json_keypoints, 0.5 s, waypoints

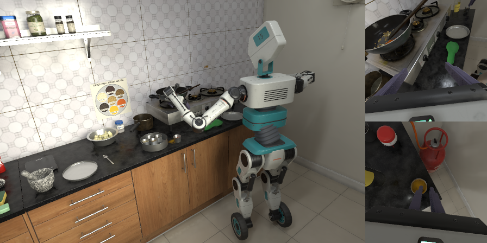R 587 -419 64, 32 -9 -94, -27 -96 0, 23. L 333 527 232, 60 -42 -68, -63 -78 -8, 128. Base. Camera -1328 932 849, 89 -22 -40, -27 -96 -6
{"right": {"points": [549.3, -408.3, 177.0, 593.0, -398.1, 63.7, 581.3, -439.4, 63.6]}, "left": {"points": [260.6, 577.7, 312.9, 286.8, 470.1, 225.7, 379.5, 584.9, 237.4]}, "base": [0.0, 0.0, 0.000]}

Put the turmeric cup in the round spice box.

{"right": {"points": [557.4, -409.9, 152.3, 601.6, -399.8, 39.1, 589.9, -441.1, 39.0]}}
